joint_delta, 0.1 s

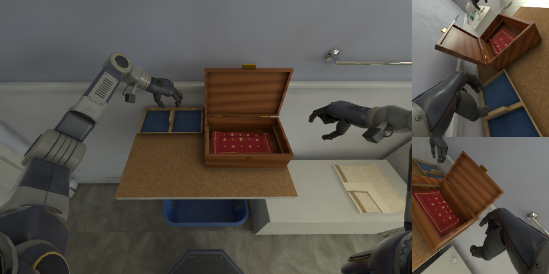R joints 77 53 -49 99 75 -81 -25, 489 -369 192, 24 11 -96, 87 41 26, 34, tips 15 13 124, 15 80 125, 6 43 74, -10 40 66, -22 39 60. L joints 25 75 -57 44 92 -75 -78, 670 149 138, 24 -7 -97, -13 99 -10, 40, tips 15 -19 125, 24 -74 125, 6 -74 125, -10 -40 66, -21 -39 59. Torso joints 601. Base. Head 0 50. Camera 111 -1 597, 64 0 -77, 0 -100 0

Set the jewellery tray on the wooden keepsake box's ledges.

R499500500500500500501499t500500500i500500500m500500500l500500500 L478512495452486503407501t500501500i500500500m500500500r500501500l500500500 B500500500
